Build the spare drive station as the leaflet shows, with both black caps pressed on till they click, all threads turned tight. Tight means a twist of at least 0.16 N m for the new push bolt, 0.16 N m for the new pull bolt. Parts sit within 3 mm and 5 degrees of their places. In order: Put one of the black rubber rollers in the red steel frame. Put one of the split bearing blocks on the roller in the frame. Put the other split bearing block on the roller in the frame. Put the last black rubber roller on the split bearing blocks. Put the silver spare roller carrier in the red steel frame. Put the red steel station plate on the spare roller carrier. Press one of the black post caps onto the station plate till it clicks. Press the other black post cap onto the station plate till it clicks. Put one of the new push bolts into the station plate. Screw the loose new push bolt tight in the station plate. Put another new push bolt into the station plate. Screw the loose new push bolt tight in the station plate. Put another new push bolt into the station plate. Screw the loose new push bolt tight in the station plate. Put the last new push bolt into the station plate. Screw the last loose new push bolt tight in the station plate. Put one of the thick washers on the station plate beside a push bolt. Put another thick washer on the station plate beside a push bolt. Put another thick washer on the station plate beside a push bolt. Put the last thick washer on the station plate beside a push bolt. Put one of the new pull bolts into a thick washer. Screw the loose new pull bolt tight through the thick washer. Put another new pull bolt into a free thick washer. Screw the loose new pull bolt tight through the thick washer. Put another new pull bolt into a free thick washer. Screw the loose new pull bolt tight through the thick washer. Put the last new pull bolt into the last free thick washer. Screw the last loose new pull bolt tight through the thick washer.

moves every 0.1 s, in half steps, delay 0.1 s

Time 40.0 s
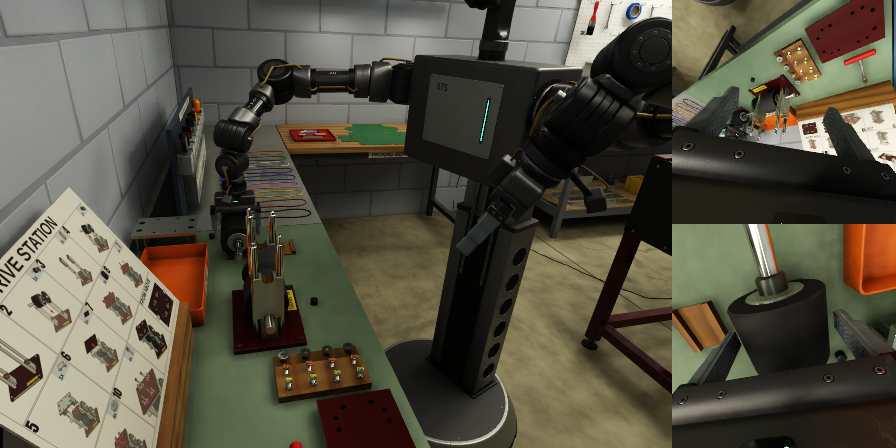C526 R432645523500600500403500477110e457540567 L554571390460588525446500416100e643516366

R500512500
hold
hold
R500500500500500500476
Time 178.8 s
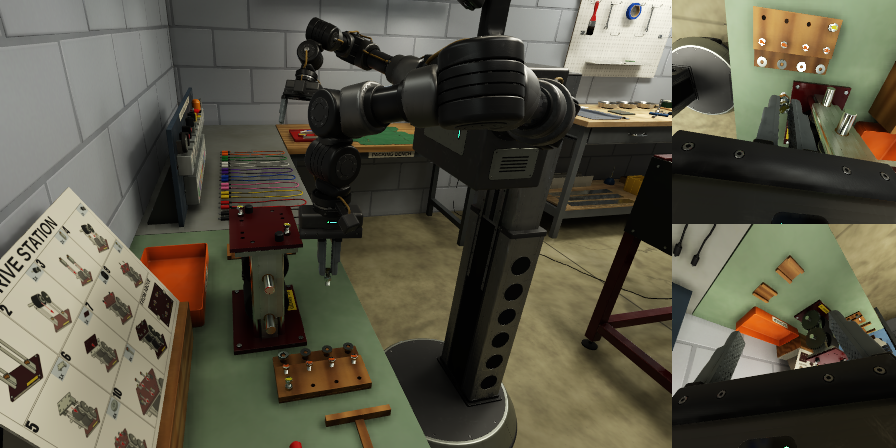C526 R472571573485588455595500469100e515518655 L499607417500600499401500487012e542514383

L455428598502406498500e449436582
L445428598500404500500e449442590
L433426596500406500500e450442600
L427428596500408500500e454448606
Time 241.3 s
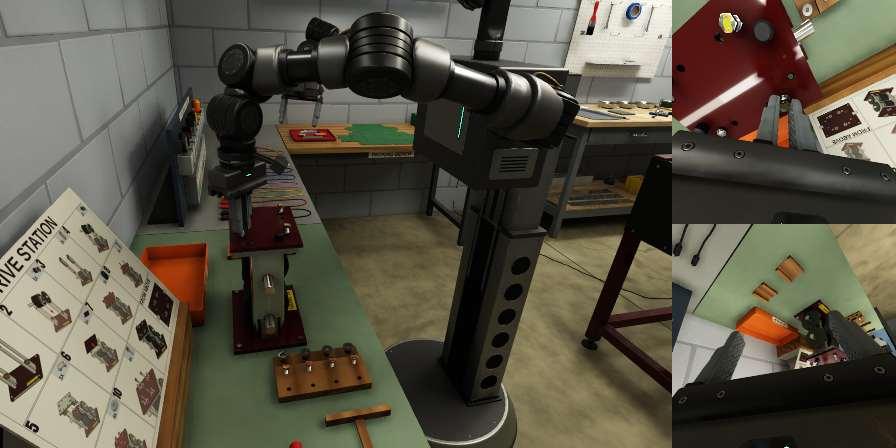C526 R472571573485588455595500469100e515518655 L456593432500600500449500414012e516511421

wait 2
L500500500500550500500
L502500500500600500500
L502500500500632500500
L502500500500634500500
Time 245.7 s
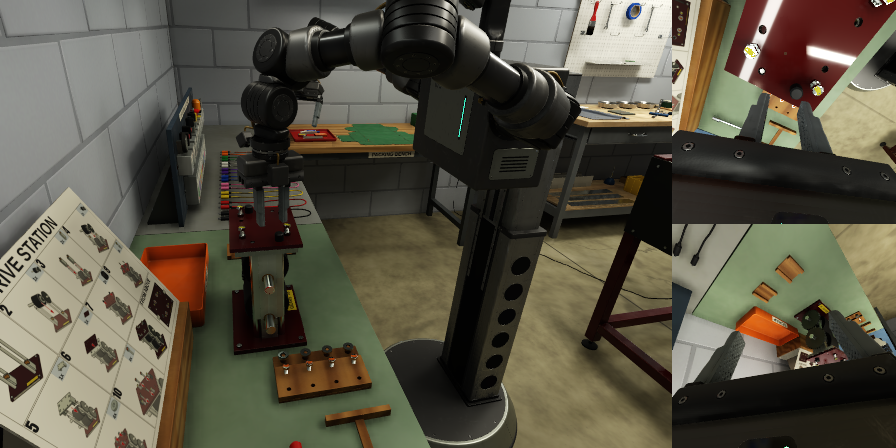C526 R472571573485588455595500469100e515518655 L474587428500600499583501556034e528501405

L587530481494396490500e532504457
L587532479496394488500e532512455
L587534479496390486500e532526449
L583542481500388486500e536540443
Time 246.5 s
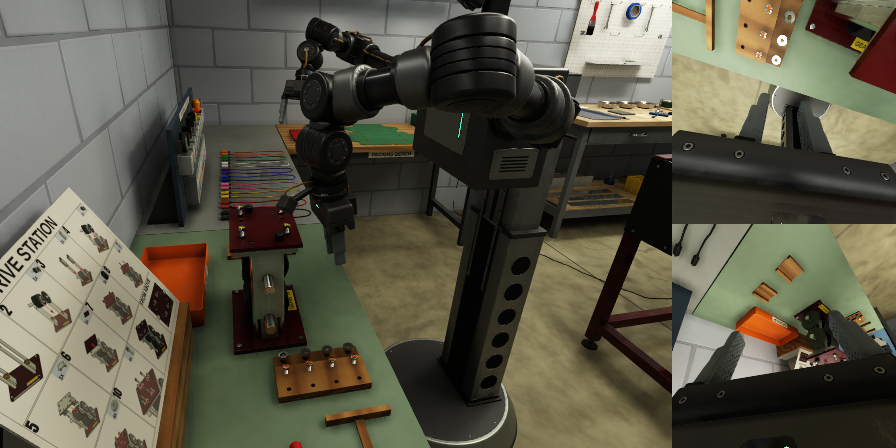C526 R472571573485588455595500469100e515518655 L504602421515599507457500590034e542512384

L530600499512386490500
L520610499514388492500
L512614500514390494500
L506618500514396496500
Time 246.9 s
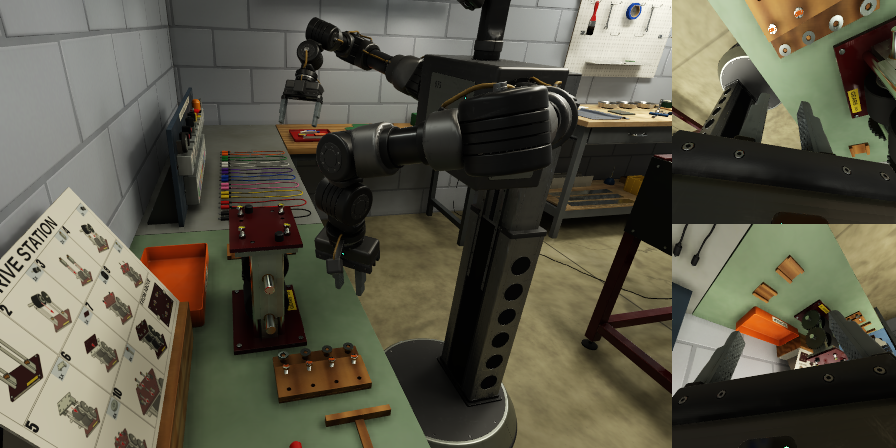C526 R472571573485588455595500469100e515518655 L511621421510596525407500538034e552529373

L500618502512408498500
L498600502508438502500
L498574500
L496540500
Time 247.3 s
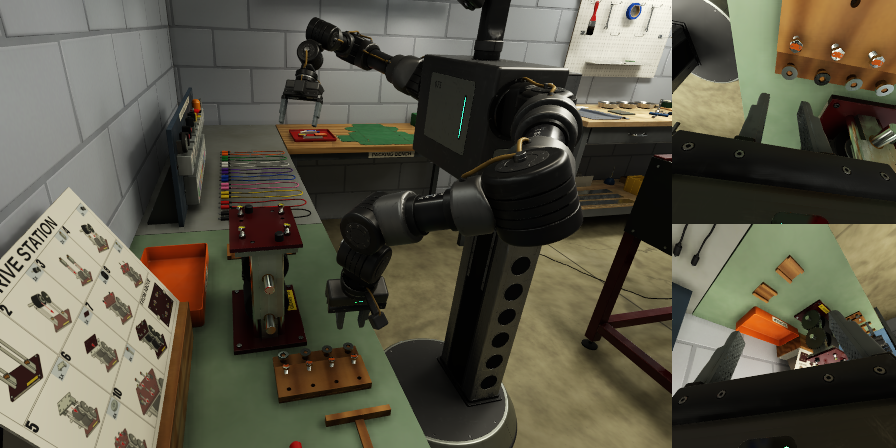C526 R472571573485588455595500469100e515518655 L512642421494594533402501480034e561547368

hold
L498502502500500500500
hold
hold
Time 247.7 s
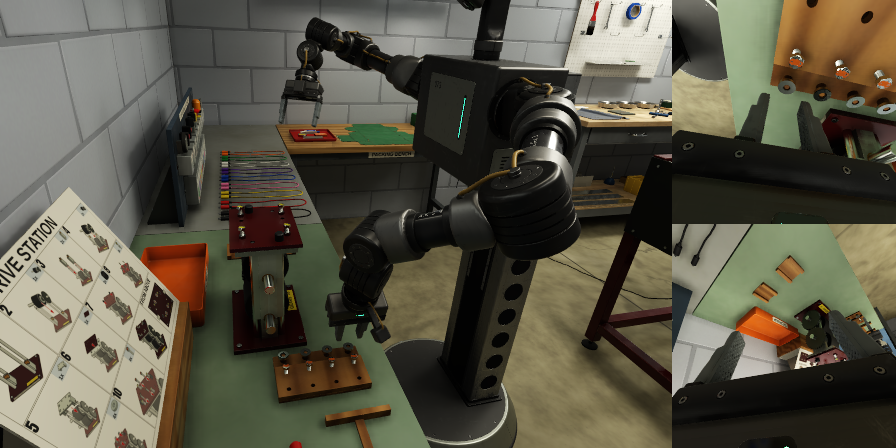C526 R472571573485588455595500469100e515518655 L511647421492594533403500477034e561550369

L500514500
L498528500e492510506
L500534502e490514508
L500526500e492510506
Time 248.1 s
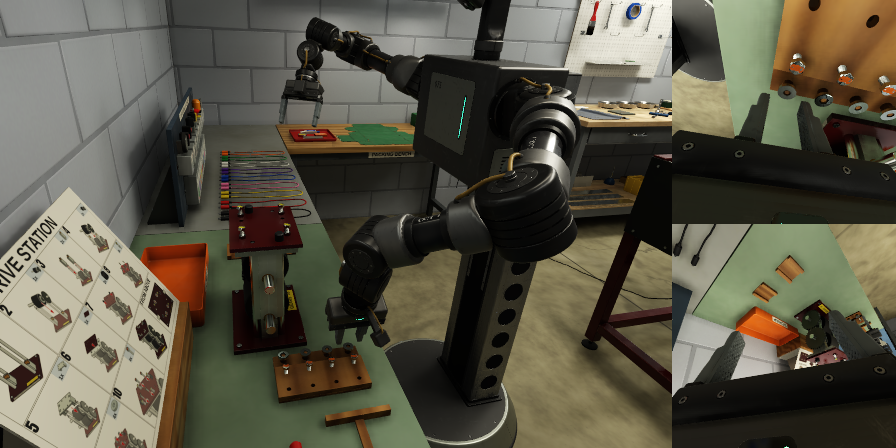C526 R472571573485588455595500469100e515518655 L511651421492594533403500477034e560551369

L500514500
hold
hold
L500500500500500500476
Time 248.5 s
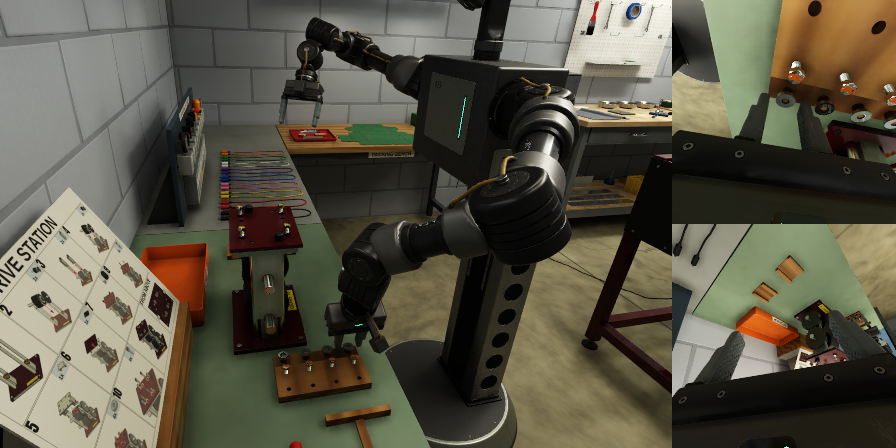C526 R472571573485588455595500469100e515518655 L511653421492594533403500477034e559552370

hold
hold
hold
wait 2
L500476500
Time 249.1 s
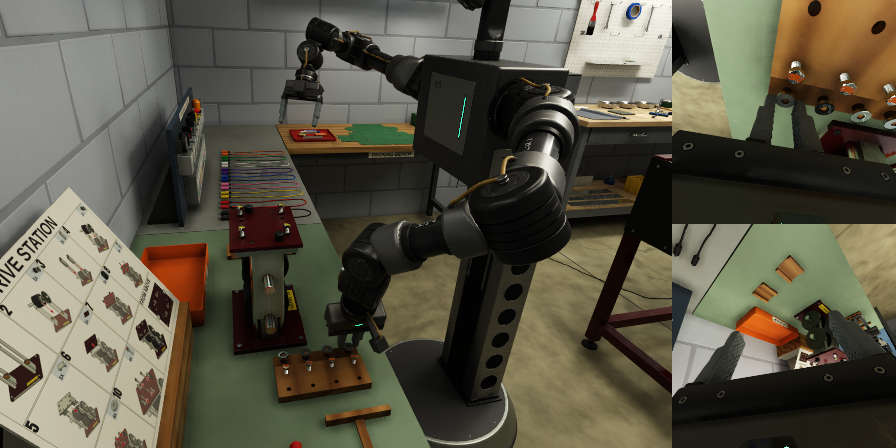C526 R472571573485588455595500469100e515518655 L511653421492594533403500477021e559552370

L500448502
L496410506
L492386514
L481366527e492426498
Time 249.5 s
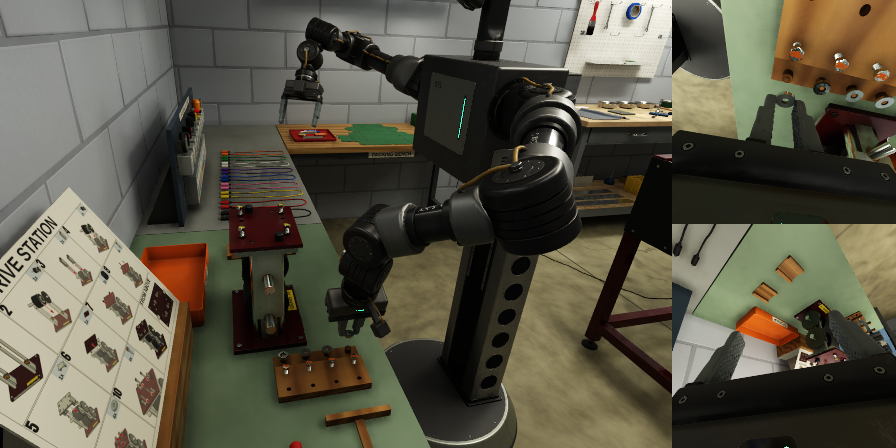C526 R472571573485588455595500469100e515518655 L511642422492594533403500477021e561548369

L475362541
L464364557
L458374567
L447380574
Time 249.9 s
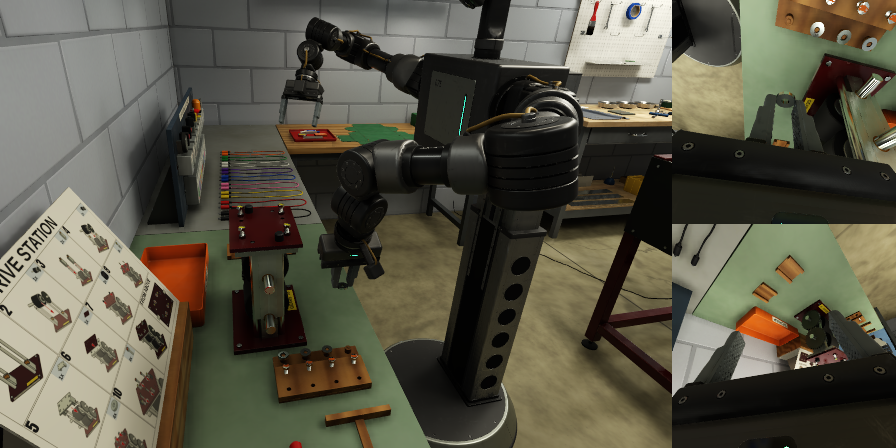C526 R472571573485588455595500469100e515518655 L506617430492594533403500477021e558535369

L437388576e432428550
L423398571
L408406565
L388418554
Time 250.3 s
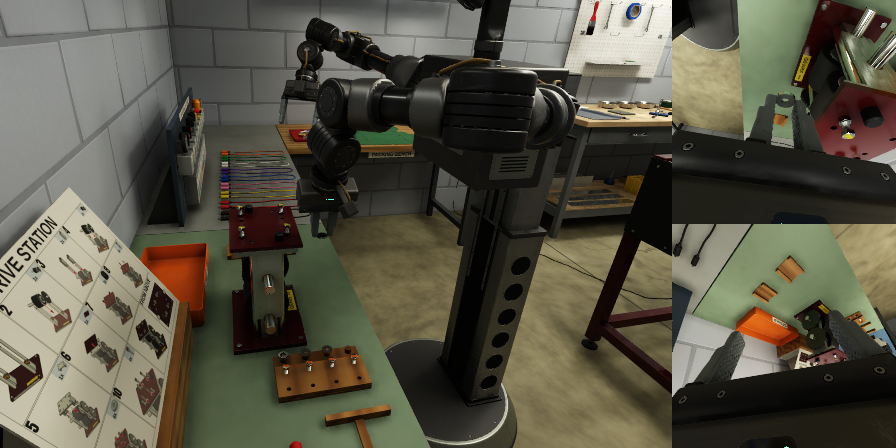C526 R472571573485588455595500469100e515518655 L493596444492594533403500477021e546522378

L376436544
L365454531
L361470521
L371494514
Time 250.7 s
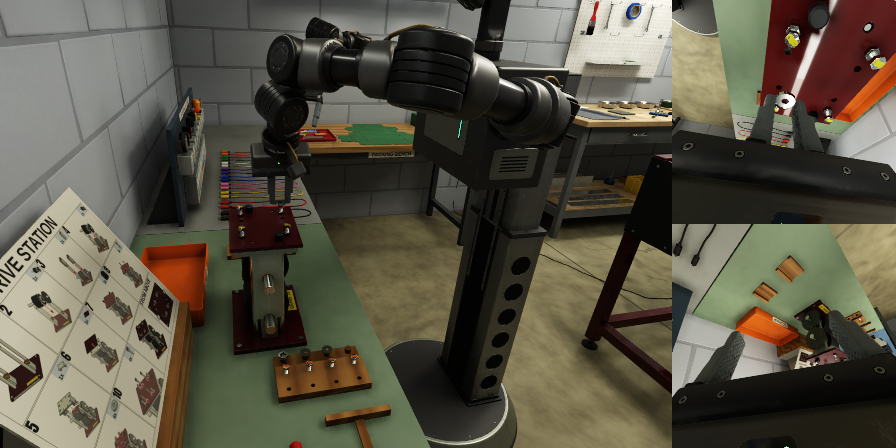C526 R472571573485588455595500469100e515518655 L469584452493594534403501477021e530513395

L394514510
L434536506
L470548501e481524525
L494538496
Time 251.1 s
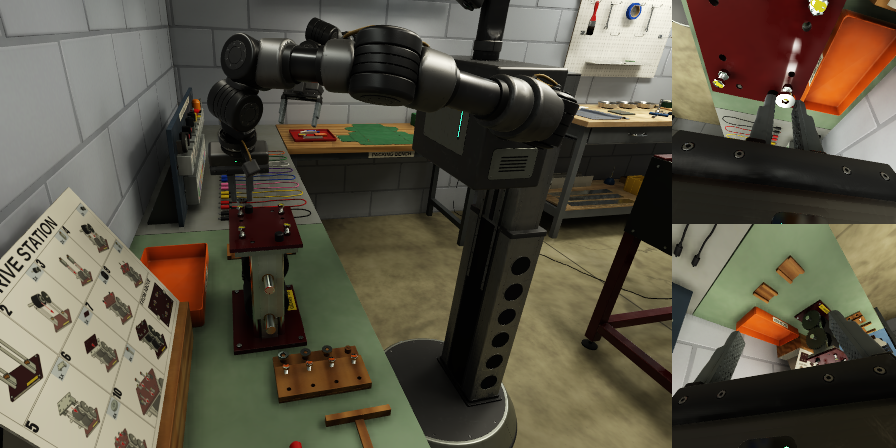C526 R472571573485588455595500469100e515518655 L451587454493594533403501477021e518514414

L502520494
hold
hold
hold
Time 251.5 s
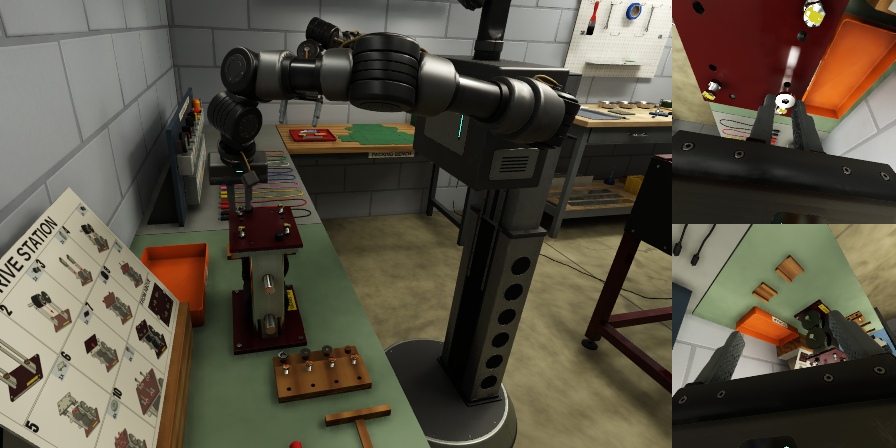C526 R472571573485588455595500469100e515518655 L451590453492594533403500477021e517516415

hold
L500510500
L500520498
L500528500
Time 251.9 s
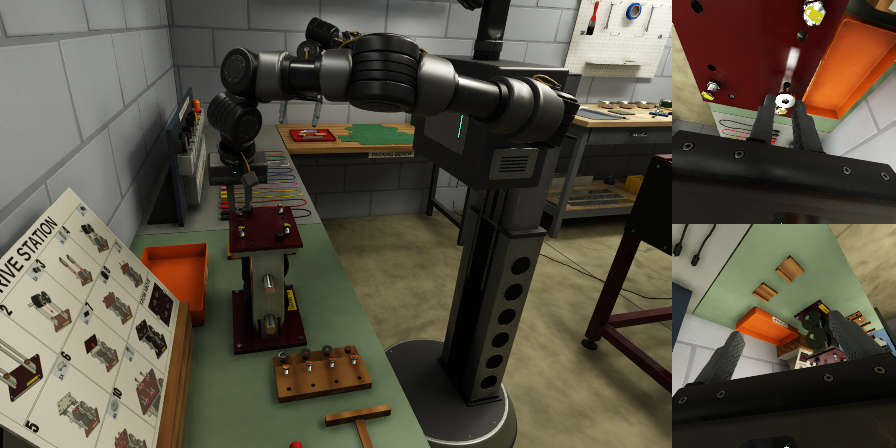C526 R472571573485588455595500469100e515518655 L451591454492594533403500477021e517516415

L500526500
L500520500
L500514498
L500506498
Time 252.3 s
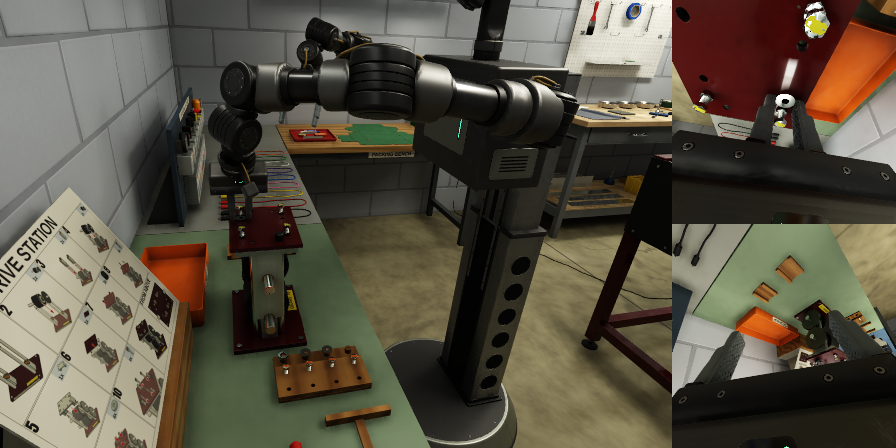C526 R472571573485588455595500469100e515518655 L451596454493594533403500477021e517519414

L500504500500498500510
L500500500500498500508
hold
hold
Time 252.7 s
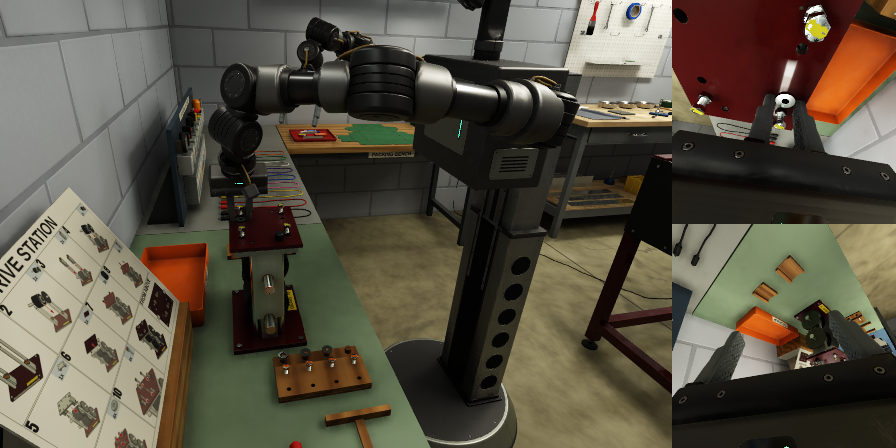C526 R472571573485588455595500469100e515518655 L451596453492594533403500476030e517520414

hold
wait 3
L502476500
L506454500
L530446497
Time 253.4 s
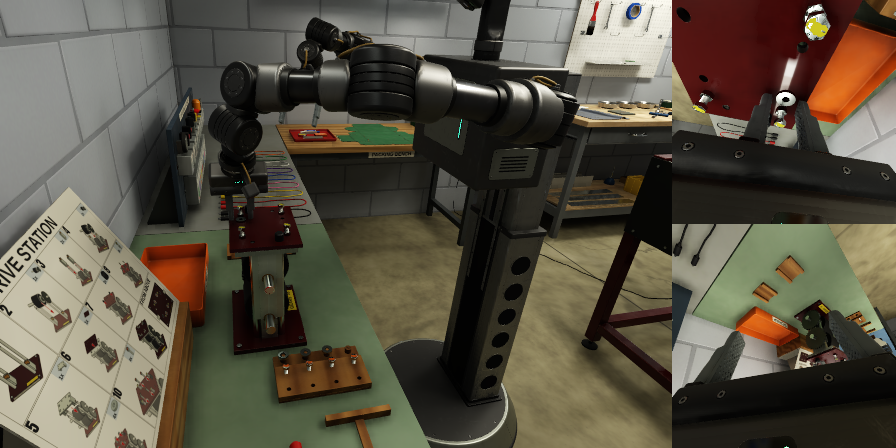C526 R472571573485588455595500469100e515518655 L451596453492594533403500476029e517520414

L560460492500500500505
L599474483
L625486476500502500500e576492393
L639500469e586502389
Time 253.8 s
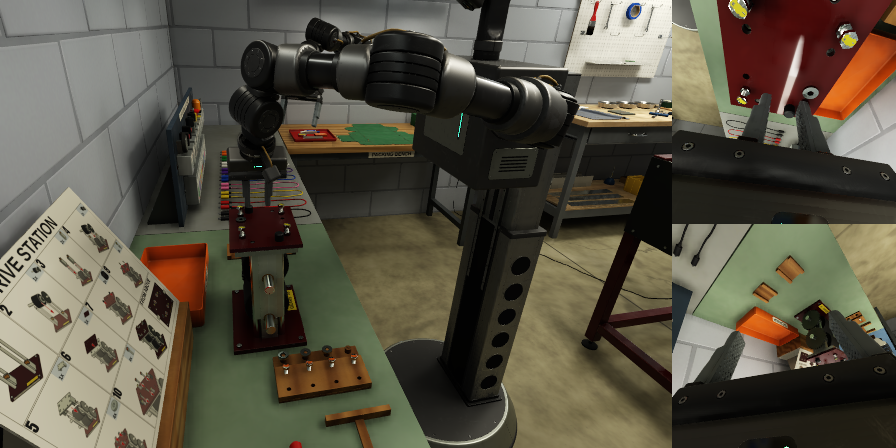C526 R472571573485588455595500469100e515518655 L464587452492594533403500476034e523515404

L639512465e588510399
L626536450e587528407
L606560436e587542413
L577584419e577552429
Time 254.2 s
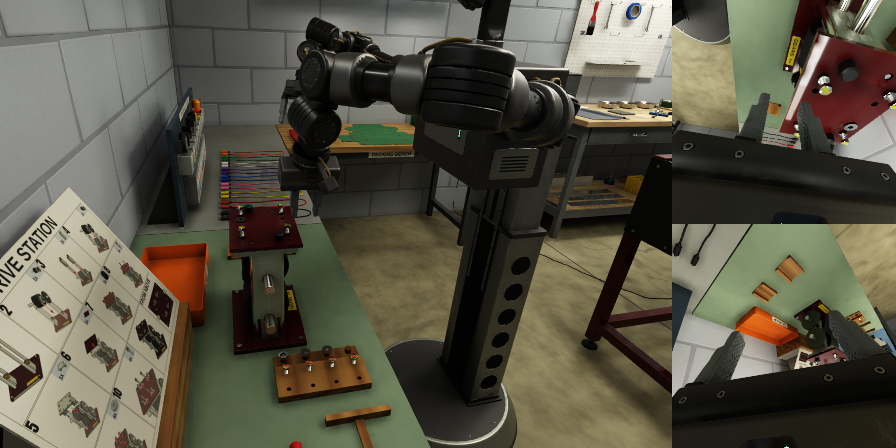C526 R472571573485588455595500469100e515518655 L486589446491594533403499477034e540517384

L551598412e564558444
L531610415e547562462
L521620423e537566469
L514626438500500500500e523566481
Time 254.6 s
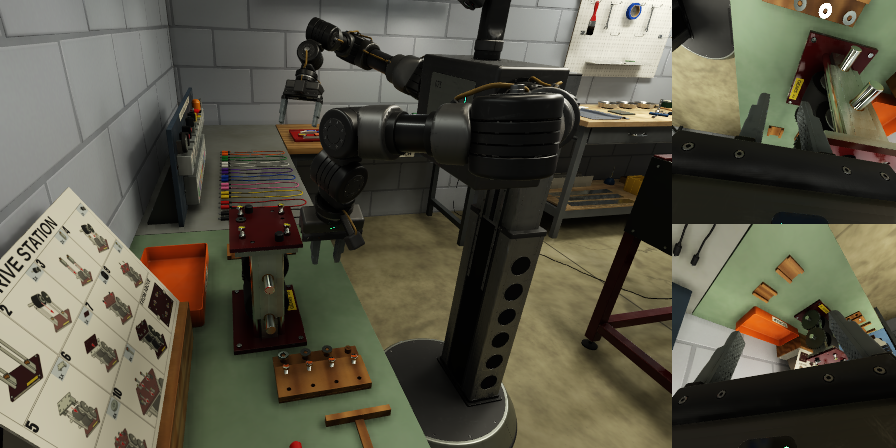C526 R472571573485588455595500469100e515518655 L498610428492594533403500477034e553527373

L512632450e512566492
L507632466
L503626478
L502602492
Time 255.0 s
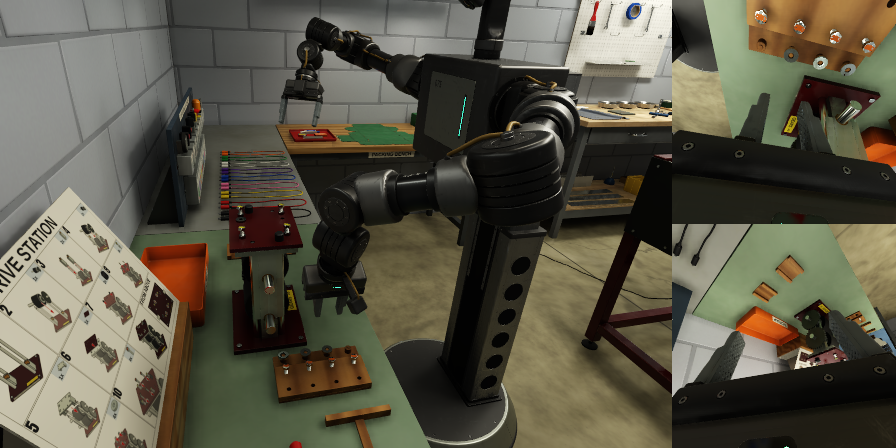C526 R472571573485588455595500469100e515518655 L500634419493594534403501477034e555540371

L500576498
L500540502
hold
L500500500
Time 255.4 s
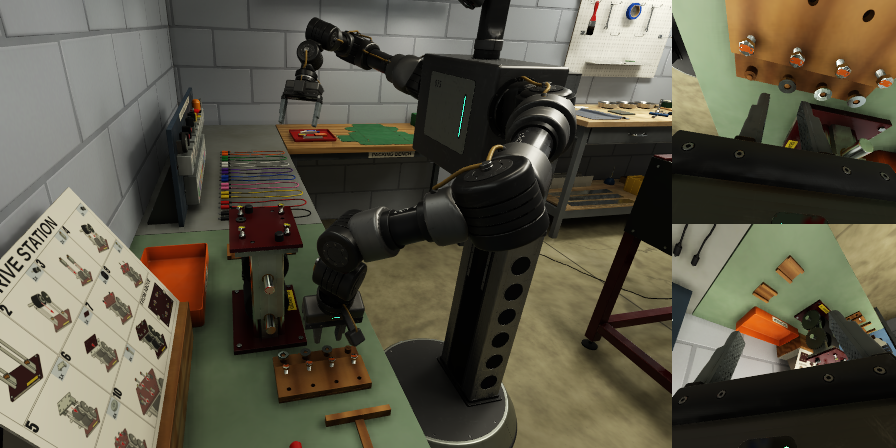C526 R472571573485588455595500469100e515518655 L500648418493594533403500477034e553549373

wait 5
L500500500
hold
hold
L500514502
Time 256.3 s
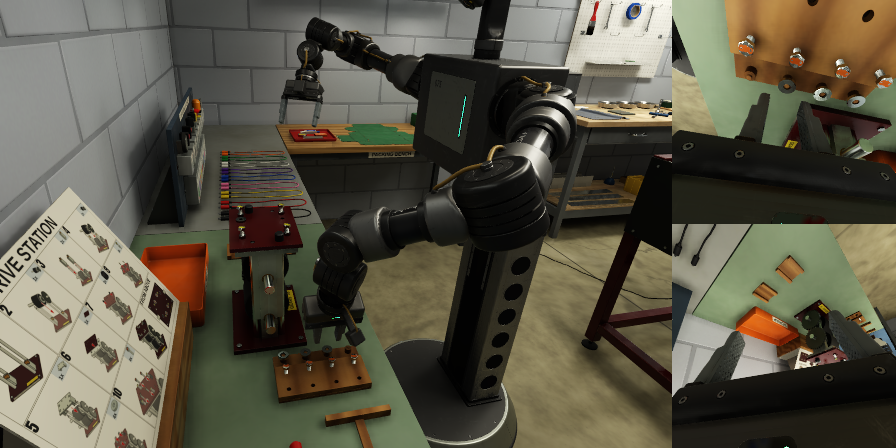C526 R472571573485588455595500469100e515518655 L500647418492594533403500477034e553550373

L500528502
L500534500
L498528500
L500516500
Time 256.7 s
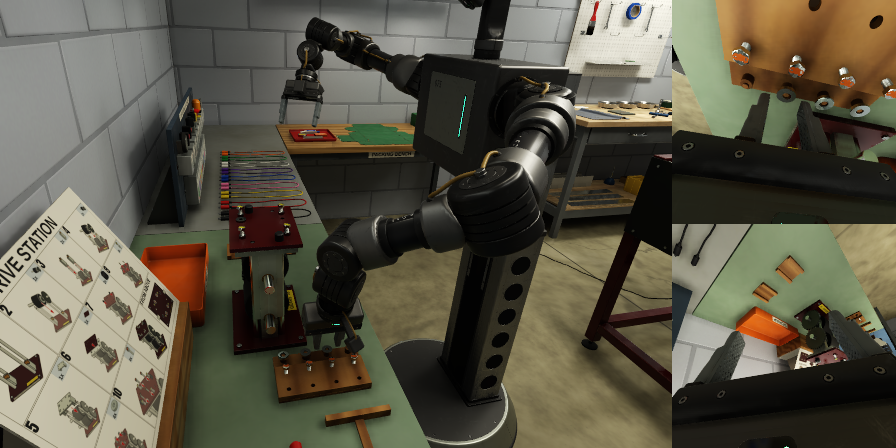C526 R472571573485588455595500469100e515518655 L500652419492594533403500477034e553552374

hold
hold
hold
L500498500500500500476
hold
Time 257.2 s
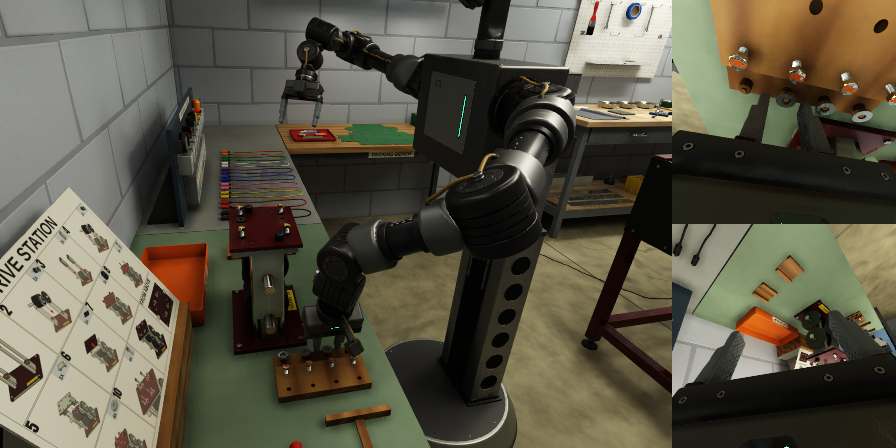C526 R472571573485588455595500469100e515518655 L500654419492594533403500477034e552553374

hold
L500500500
hold
hold
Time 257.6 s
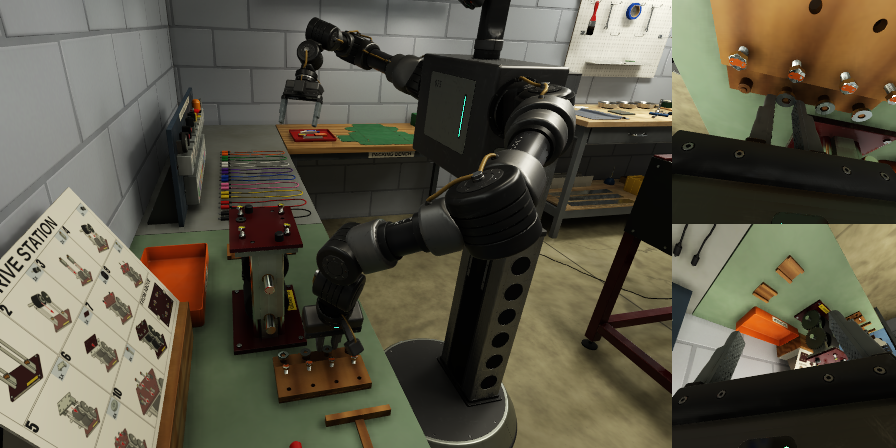C526 R472571573485588455595500469100e515518655 L500653419492594533403500477021e552553374

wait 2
L500480500
L500458500
L498424502e508450486
L500400508
L497382518
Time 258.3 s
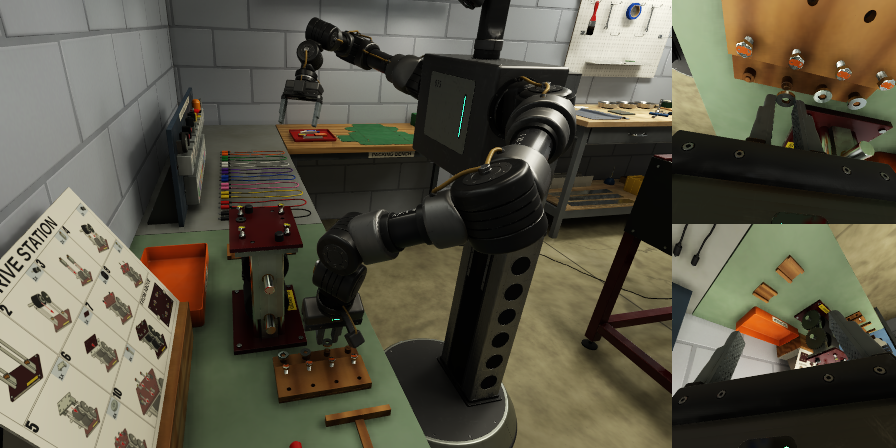C526 R472571573485588455595500469100e515518655 L500646419492594533403500477021e554549373

L495372528
L493372542
L488376552e484432509
L484380561e471432521
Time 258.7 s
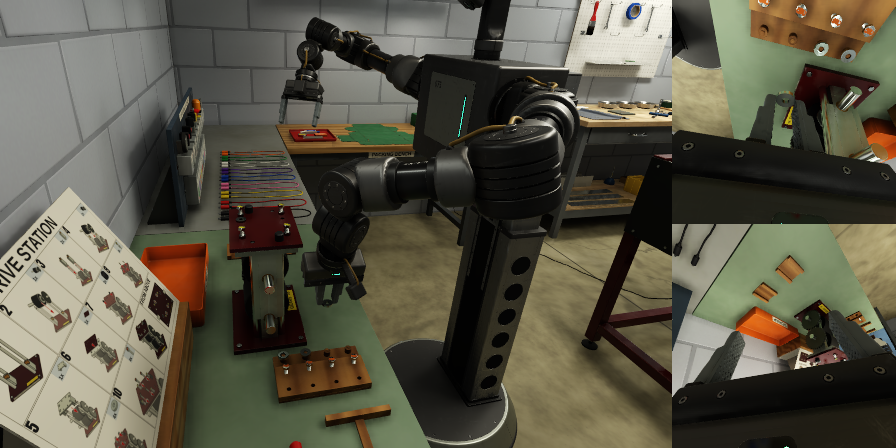C526 R472571573485588455595500469100e515518655 L499623423492594533403500477021e555537371

L478386565e465432527
L466390565
L450394562
L428406552
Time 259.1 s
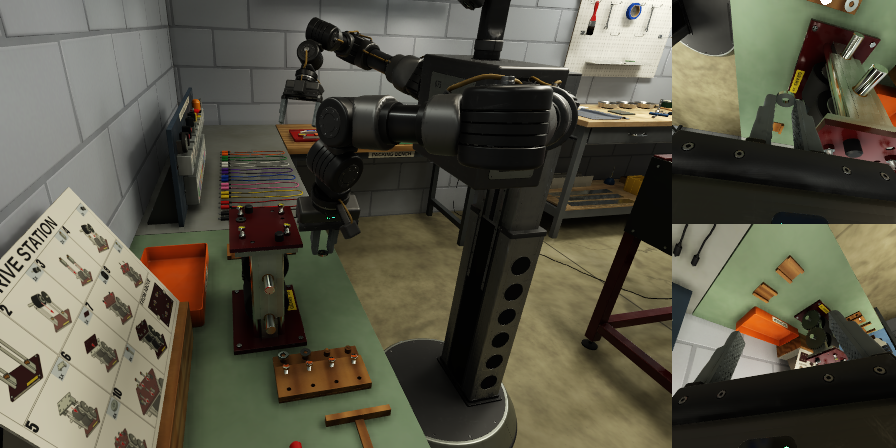C526 R472571573485588455595500469100e515518655 L496604434492594533403500477021e549524376

L417424541
L421454529
L435482520
L464516509
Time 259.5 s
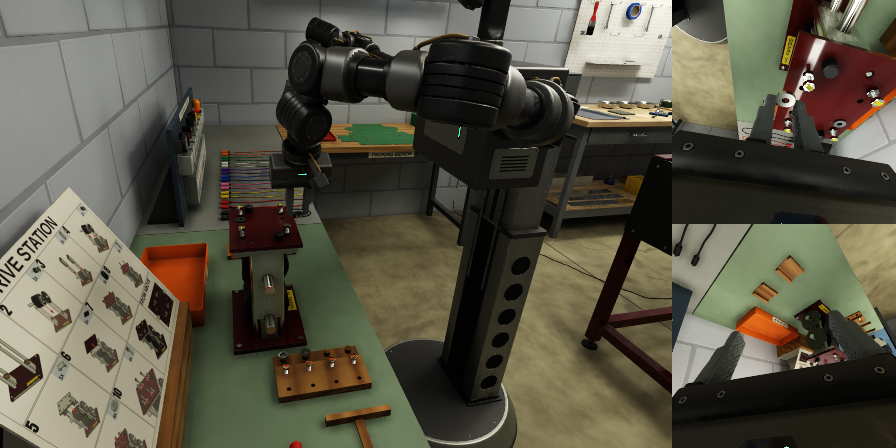C526 R472571573485588455595500469100e515518655 L481586444493594533403501477021e538515387

L486534502
L498532498
hold
L500502500
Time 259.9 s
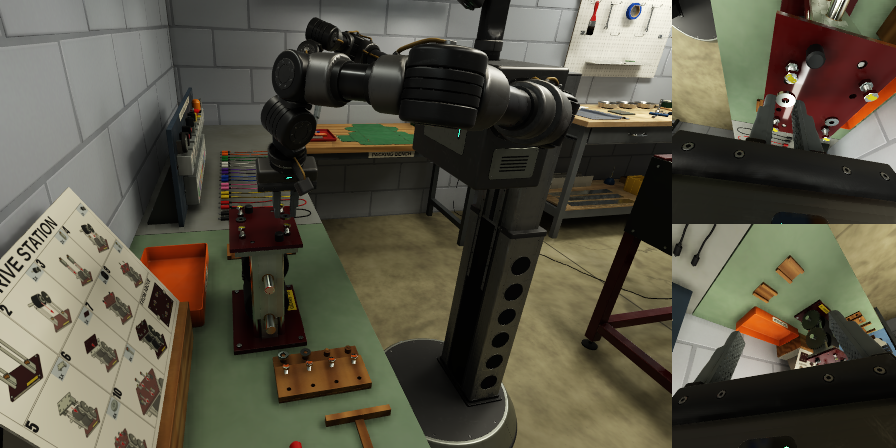C526 R472571573485588455595500469100e515518655 L476590445493594533403500477021e534518390

hold
hold
hold
hold
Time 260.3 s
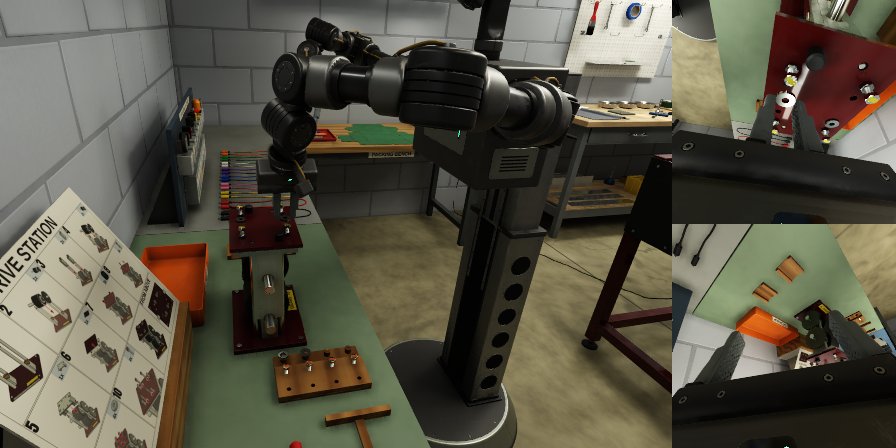C526 R472571573485588455595500469100e515518655 L476590445492594533403500477021e534518390

L502500498
hold
hold
hold
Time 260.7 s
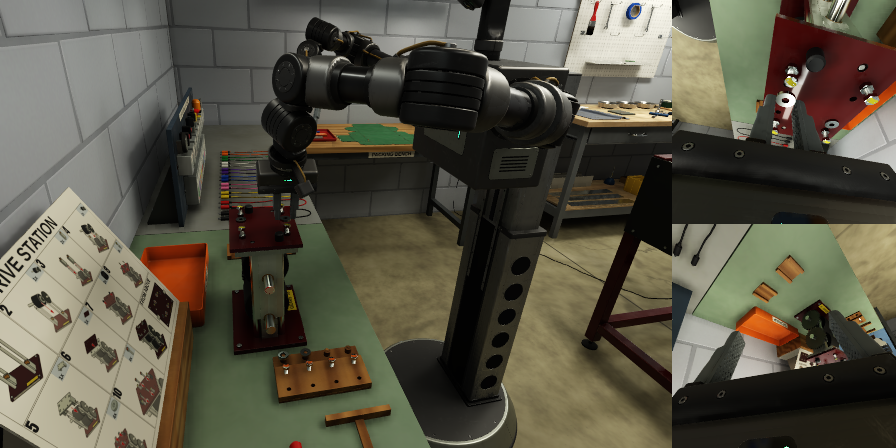C526 R472571573485588455595500469100e515518655 L476591445492594533403500477021e534518389

L500516500
L500530500e498510500
L500536500
L500524500
L500512500
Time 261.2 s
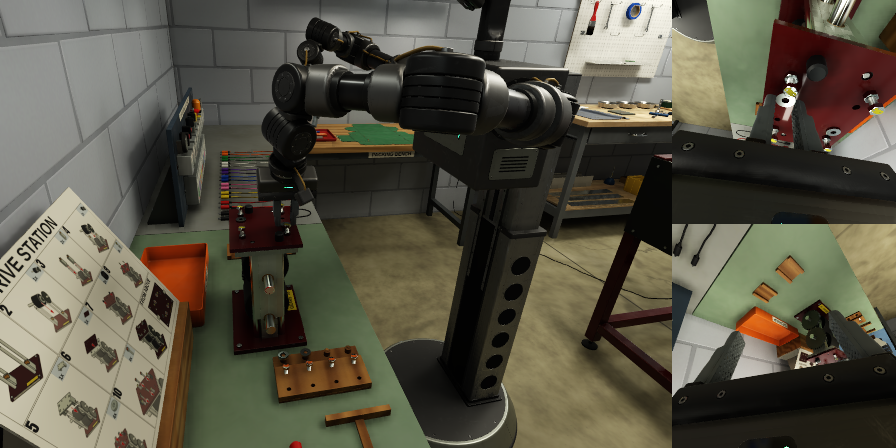C526 R472571573485588455595500469100e515518655 L476594445492594533403500477021e533519389

L502504500500500502510
L500500500500500502508
hold
hold
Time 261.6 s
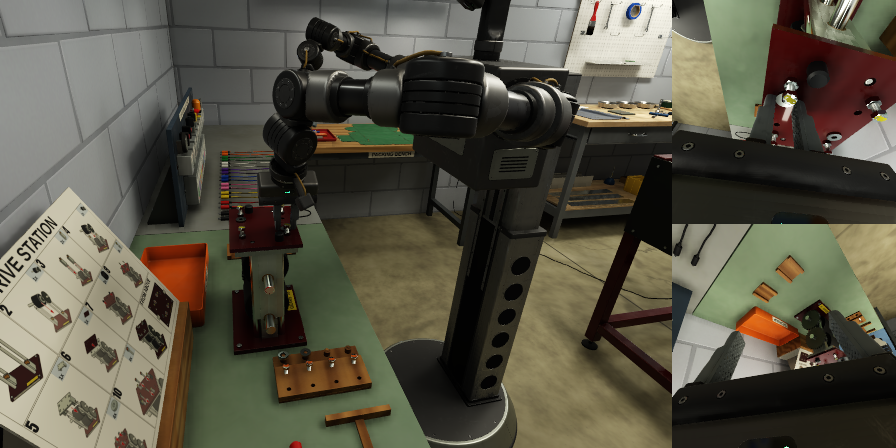C526 R472571573485588455595500469100e515518655 L476596445492594533403500477021e534521389

hold
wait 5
L500478500
L500456498
L502440486
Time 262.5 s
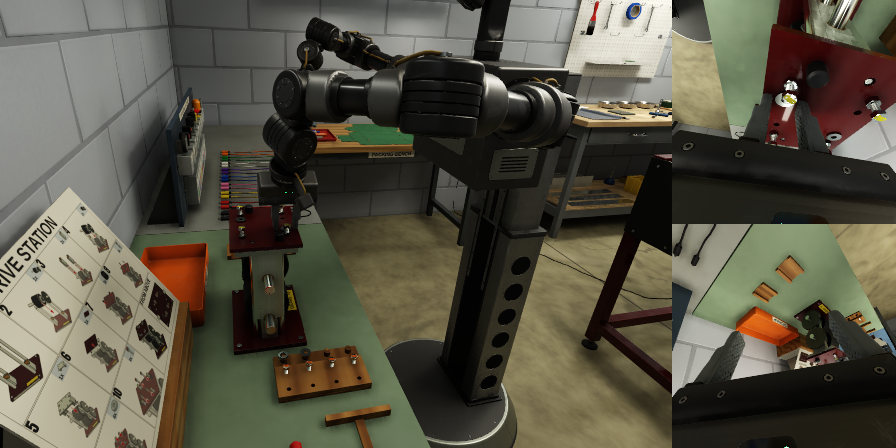C526 R472571573485588455595500469100e515518655 L476596445492594533403500477029e534520389

L511450464500500498505
L518474431
L525504403
L534538391
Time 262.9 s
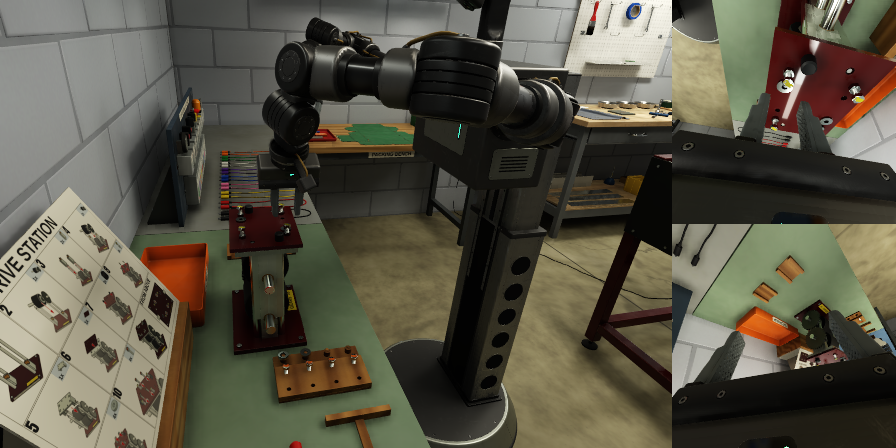C526 R472571573485588455595500469100e515518655 L477587441492594533403500477033e538515387

L540562397e556530448
L541588423e546544456
L538606451e533552467
L527622475
